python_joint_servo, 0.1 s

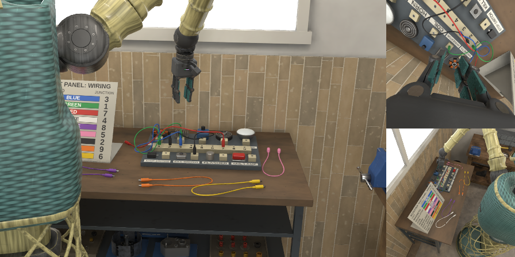R joints 155 49 -14 116 115 30 6, 594 -555 220, 17 3 -99, -21 98 -1, 32. Torso joints 844. Base. Camera -1227 -275 775, 92 -16 -35, -17 -99 2
arm.servo_j([2.709, 0.855, -0.246, 2.017, 2.006, 0.517, 0.112])
arm.gripper.move(0.032)
torso.move(0.844)
base.move(0.000, 0.000, 0.000)

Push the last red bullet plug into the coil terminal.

arm.servo_j([2.709, 0.868, -0.232, 2.027, 1.994, 0.502, 0.094])
